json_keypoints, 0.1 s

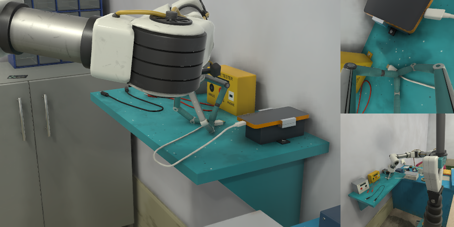R 610 -42 -14, 48 8 -87, -86 -14 -49, 0, tips 0 -3 164, 7 3 167, -7 4 167. Camera 190 -1012 375, 29 91 -31, 95 -31 -1
{"arm": {"points": [552.3, -51.6, 90.8, 618.8, -40.3, -8.9, 601.6, -43.2, -18.7], "thumb": [0.0, -3.2, 163.7], "index": [6.5, 2.9, 167.1], "middle": [-7.4, 3.5, 166.8]}}

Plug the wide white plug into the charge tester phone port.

{"arm": {"points": [552.8, -51.7, 93.5, 619.4, -40.3, -6.1, 602.2, -43.2, -16.0], "thumb": [0.0, 0.6, 162.0], "index": [-3.4, -2.0, 161.4], "middle": [1.0, -0.3, 161.3]}}
